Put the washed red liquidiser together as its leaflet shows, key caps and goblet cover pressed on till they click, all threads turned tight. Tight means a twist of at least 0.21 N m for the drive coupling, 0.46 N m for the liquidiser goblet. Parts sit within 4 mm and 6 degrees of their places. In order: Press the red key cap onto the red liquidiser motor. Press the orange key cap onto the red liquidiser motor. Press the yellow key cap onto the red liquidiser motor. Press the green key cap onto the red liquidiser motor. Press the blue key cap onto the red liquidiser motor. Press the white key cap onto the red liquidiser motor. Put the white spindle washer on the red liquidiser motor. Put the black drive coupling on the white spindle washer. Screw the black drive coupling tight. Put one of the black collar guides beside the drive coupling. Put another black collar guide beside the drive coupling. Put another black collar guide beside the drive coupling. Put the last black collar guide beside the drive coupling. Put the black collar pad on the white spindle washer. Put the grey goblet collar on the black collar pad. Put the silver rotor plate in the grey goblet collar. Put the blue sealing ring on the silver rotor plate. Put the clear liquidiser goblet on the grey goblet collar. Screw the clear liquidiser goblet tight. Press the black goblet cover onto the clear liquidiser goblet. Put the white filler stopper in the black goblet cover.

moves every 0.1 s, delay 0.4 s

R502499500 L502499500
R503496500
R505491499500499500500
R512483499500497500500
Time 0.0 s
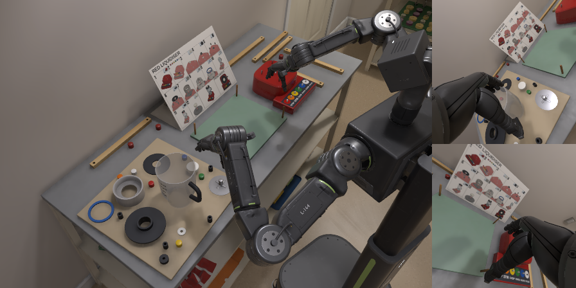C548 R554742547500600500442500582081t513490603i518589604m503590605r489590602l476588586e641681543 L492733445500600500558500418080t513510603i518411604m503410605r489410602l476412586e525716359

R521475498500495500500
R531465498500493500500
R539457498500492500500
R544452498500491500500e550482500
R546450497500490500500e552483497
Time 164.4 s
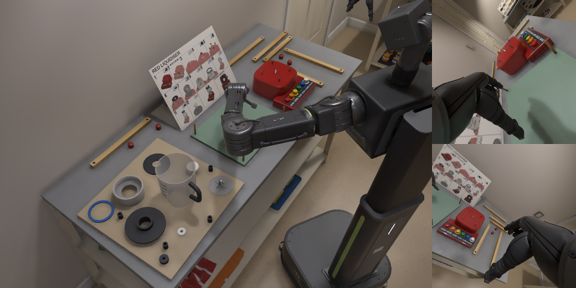C548 R633692588500600500431500573081t513490603i518589604m503590605r489590602l476588586e722666557 L519769549486597521461514409059t513511603i513414605m505464563r492466556l482467550e512713447

L474484445498488498500t500489488i500503494
L472483439497486498500t500496493i500503497
L470483438497485498500t500496496
L470483437497485497500t500500501i500503500m500500499
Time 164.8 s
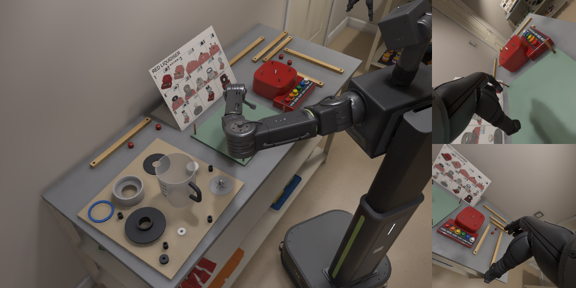C548 R633692588500600500431500573081t513490603i518589604m503590605r489590602l476588586e722666557 L516766543486597519466513407040t513499601i513428596m505464563r492466556l482467550e513710442

L470483437497485497500t500495500i501506499m500500498r500500498l500500499
L471484436497485497500t500501500i500501500m500500499r499500500l501500500e534485460
L471484436497485497500t500495498i500504499m500500499r500500499l500500499e535489462
L471485435498485497500t500500498i500497500m500500501r500500501l500500501
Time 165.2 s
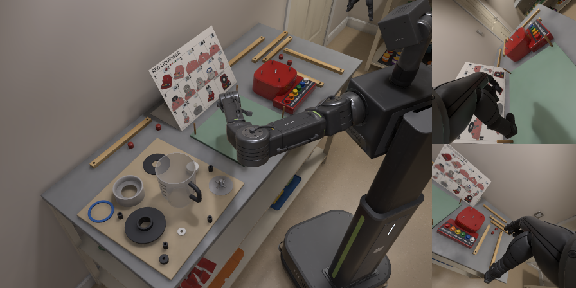C548 R633692587500600500431500573081t513490603i518589604m503590605r489590602l476588586e722666557 L506761524485598515481512403030t513491592i513432591m505464563r492466556l482467550e520701427

L472486435498485497500i500497501
L472486435498485497500
L473487435498485497500
L473487434498485496500
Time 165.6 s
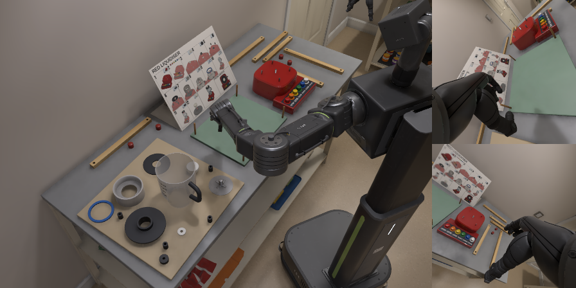C548 R633692588500600500431500573081t513490603i518589604m503590605r489590602l476588586e722666557 L496756503486599510498509400025t513488591i514436591m505464561r491466555l482467550e530695414

L473488434498485496500
L473489433498485497500
L474492433498485497500
L475494433498484497500
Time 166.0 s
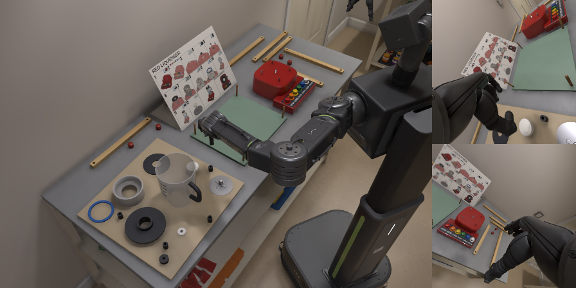C548 R633692588500600500431500573081t513490603i518589604m503590605r489590602l476588586e722666557 L486751480489599506517507402028t513489590i513433592m505464562r492466556l482467550e543693403

L476497432498484496500
L476500432499483496500
L477503433499483497500
L480507440499485497500
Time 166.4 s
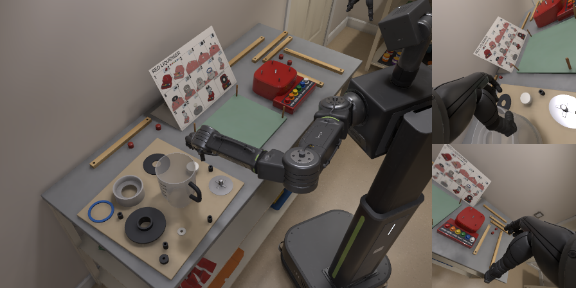C548 R633692588500600500431500573081t513490603i518589604m503590605r489590602l476588586e722666557 L478749461492600503531505405028t513489590i513433592m505464562r492466556l482467550e548694400

L483509448499487498500
L488510460499490498500
L491508472499492499500
L496505484
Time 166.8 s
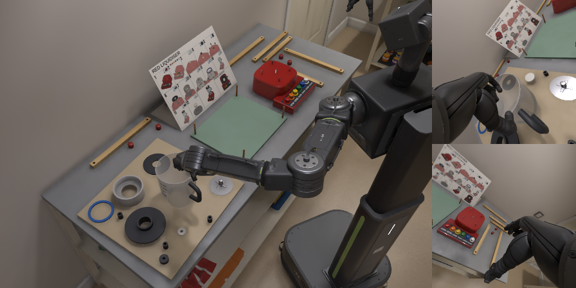C548 R633692587500600500431500573081t513490603i518589604m503590605r489590602l476588586e722666557 L469749438496600501550503413028t513489590i513433592m505464562r492466556l482467550e551696397

hold
hold
hold
L501499500
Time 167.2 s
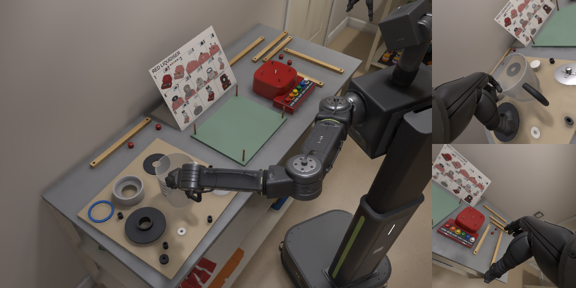C548 R633692587500600500431500573081t513490603i518589604m503590605r489590602l476588586e722666557 L465752427499600501558501419028t513489590i513433592m505464562r492466556l482467550e550699398

hold
L500501498
L499506494500498500500
L497512488500497499500e495503502
L495519482500495499500
L494530479500495499500
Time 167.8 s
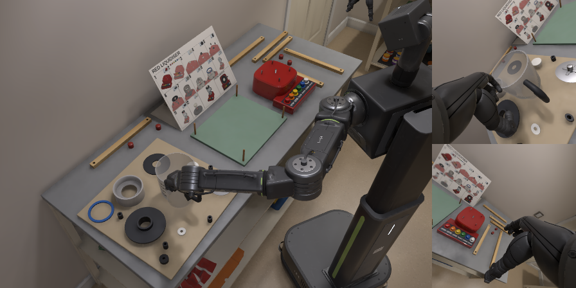C548 R633692587500600500431500573081t513490603i518589604m503590605r489590602l476588586e722666557 L465752426498600500559501419028t513489590i513433592m505464562r492466556l482467550e550699398

L494544479500495499500
L496557484500496500500
L498565490
L500568496
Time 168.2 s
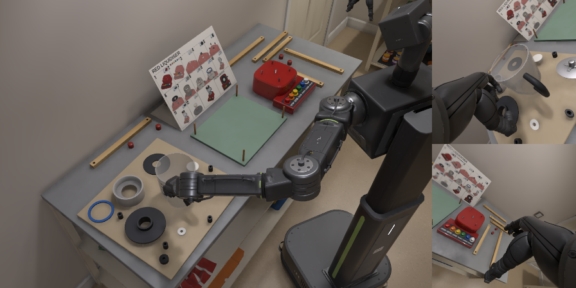C548 R633692587500600500431500573081t513490603i518589604m503590605r489590602l476588586e722666557 L464758421500600500562501421028t513489590i513433592m505464562r492466556l482467550e549701398

L501566499
L501557500
L501544500499500500500e491523510
L501528500e494514507
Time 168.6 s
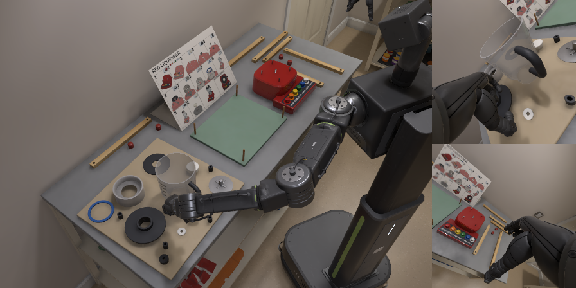C548 R633692587500600500431500573081t513490603i518589604m503590605r489590602l476588586e722666557 L462775417500600501565501424028t513489590i513433592m505464562r492466556l482467550e546709399

L501514500
hold
L501501500
hold
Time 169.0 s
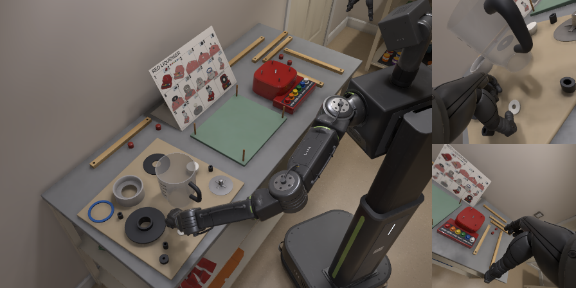C548 R633692587500600500431500573081t513490603i518589604m503590605r489590602l476588586e722666557 L462794417500600501565500424028t513489590i513433592m505464562r492466556l482467550e543722403

hold
L501505499
L501510499
L501514499
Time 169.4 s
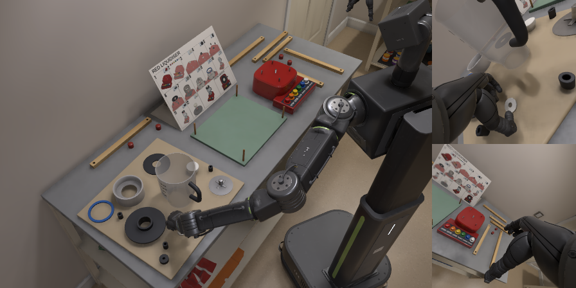C548 R633692587500600500431500573081t513490603i518589604m503590605r489590602l476588586e722666557 L462796417500600500565500424028t513489590i513433592m505464562r492466556l482467550e543723403

L501514499
L501511499
hold
hold
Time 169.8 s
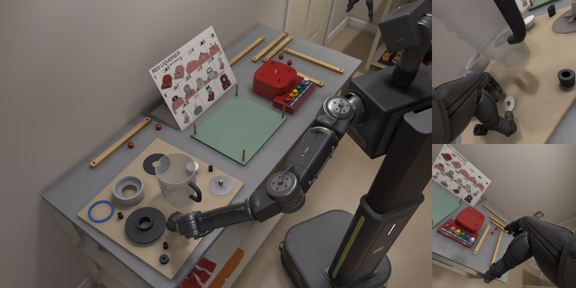C548 R633692587500600500431500573081t513490603i518589604m503590605r489590602l476588586e722666557 L462798417500600500565500424028t513489590i513433592m505464562r492466556l482467550e542725404

hold
hold
Lt500498500i500503500
Lt501492500i501508500
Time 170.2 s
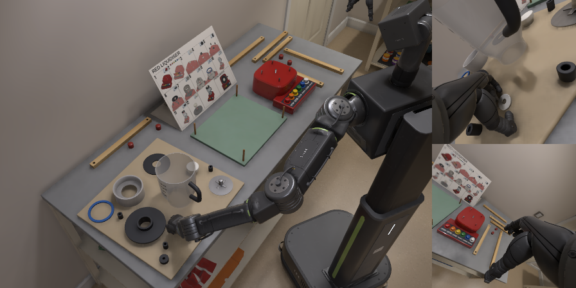C548 R633692587500600500431500573081t513490603i518589604m503590605r489590602l476588586e722666557 L462801417500600500565500424028t513489590i513433591m505464562r492466556l482467550e542727405

Lt501489500i501512500
Lt501490500i501512500
Li501505500
Lt500503500i500501499l500500499
Li501503498m500500498r500500498l500500498
L501500500t499503499i500504498m500500497l501500498
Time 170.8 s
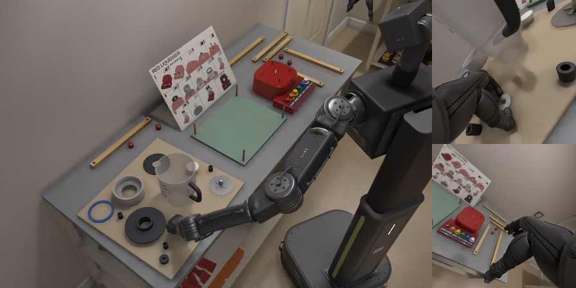C548 R633692588500600500431500573081t513490603i518589604m503590605r489590602l476588586e722666557 L462801417500600500565500424014t514480591i514442592m505464562r492466556l482467550e542727405

Lt500498499i501505499r500500497l501500498
L501496500t500496499m500500497l501499498
L501494500m500500497r500500498
L501491500i500505499r500500498l500500498
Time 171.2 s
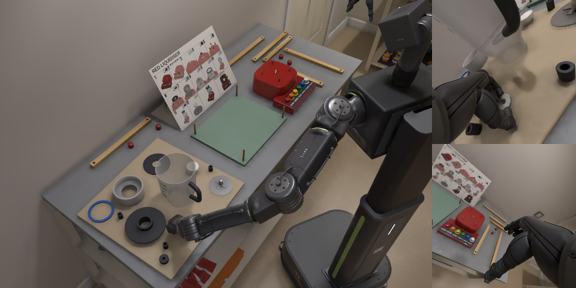C548 R633692587500600500431500573081t513490603i518589604m503590605r489590602l476588586e722666557 L462801417500600500565500424016t514482591i514443591m505464561r492466555l482467549e542727405

L501489500m500500497r500500498l500500498
L501486500r500500498
L501486500i501506498r500499498l500499498
L501489500m500499499
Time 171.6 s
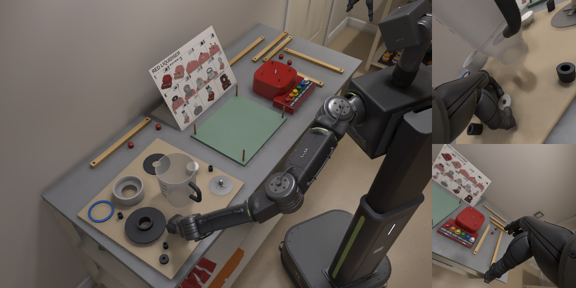C548 R633692587500600500431500573081t513490603i518589604m503590605r489590602l476588586e722666557 L462800417500600500565500424015t514481591i514443592m505463557r492466552l482466547e542726405

hold
hold
Lr500499499
hold
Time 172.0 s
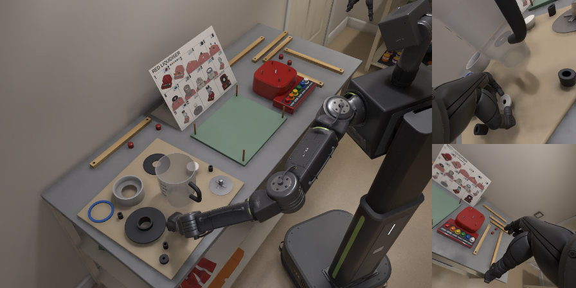C548 R633692587500600500431500573081t513490603i518589604m503590605r489590602l476588586e722666557 L462796417500600500565500424015t514480591i514443592m505463555r492465549l482466544e542723403

hold
L502493500
L502486500
L501476500
L501468500
L501460500e506474493
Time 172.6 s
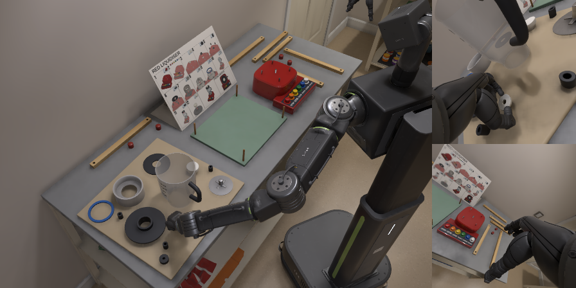C548 R633692587500600500431500573081t513490603i518589604m503590605r489590602l476588586e722666557 L462796417500600500565500424015t514480591i514443592m505463555r492464548l482466544e543723403

L501454500e507471493
L501450500e506468494
L501448500
L503448503500501500500
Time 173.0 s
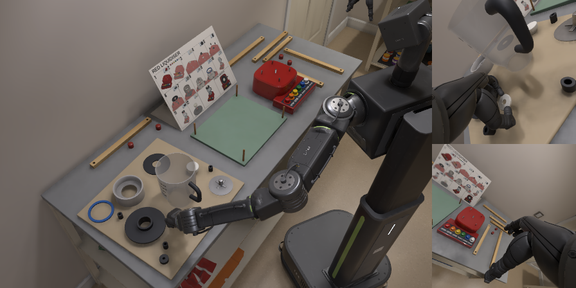C548 R633692587500600500431500573081t513490603i518589604m503590605r489590602l476588586e722666557 L462788417500600500565500424015t514480591i514443592m505463555r492464548l482466544e544717401

L504449507500502500500
L506451514500504500500
L508454521501505500500
L511461528501508500500
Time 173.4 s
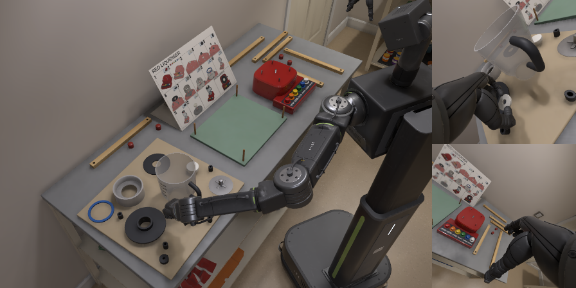C548 R633692587500600500431500573081t513490603i518589604m503590605r489590602l476588586e722666557 L462775417500600500565500424015t514480591i514443592m505463555r492464548l482466544e546710399

L514467535501509500500
L516475541500511500500
L517481544500512500500
L518488546500513500500e499489503
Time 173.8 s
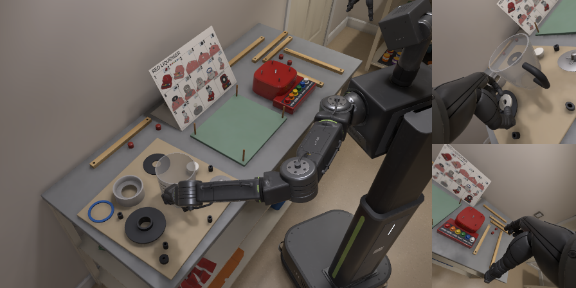C548 R633692587500600500431500573081t513490603i518589604m503590605r489590602l476588586e722665557 L463759420500600500562500422015t514480591i514443592m505463555r492464548l482466544e548701398

L518492547501513499500
L518496548501513499500
L519497548501513499500
L519499548501512500500
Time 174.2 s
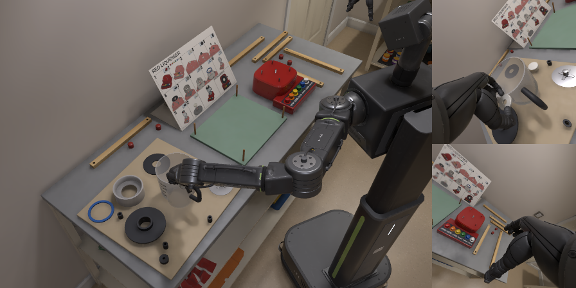C548 R633692587500600500431500573081t513490603i518589604m503590605r489590602l476588586e722665557 L468750432499600499553500415015t514481591i514443592m505463555r492464548l482466544e550696398

L520499548501512500500
L520499548501512500500t499499499
L521500547500512500500t499500499i501505498
L521500547500512500500
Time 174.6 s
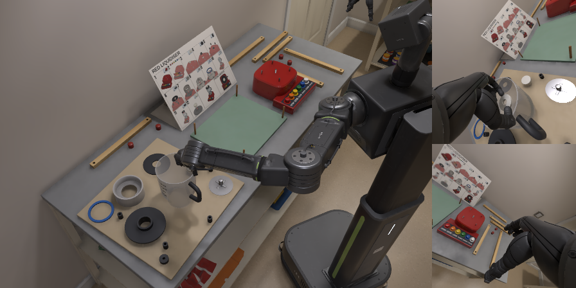C548 R633692587500600500431500573081t513490603i518589604m503590605r489590602l476588586e722666557 L473748448500600500541500409015t514481591i514443592m505463555r492464548l482466544e548694399

L521501547500511500500i501504498m500500501r500500501l500500501
L522501547501511500500
L522501547501510500500m500501502r500501502
L523501546501510500500i500503499l500500501
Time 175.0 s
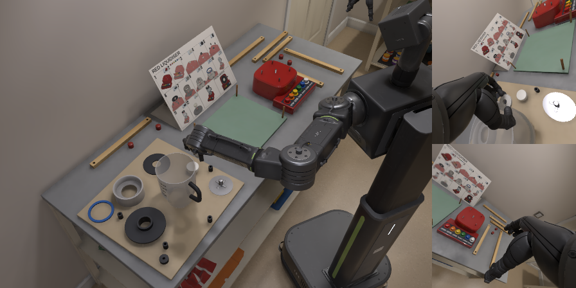C548 R633692587500600500431500573081t513490603i518589604m503590605r489590602l476588586e722666557 L480748465500600500526500404015t514481591i514444592m505463555r492464548l482466544e544693402

L523501545501510500500
L524502545501510500500
L524502546501510500500
L524502545500509500500
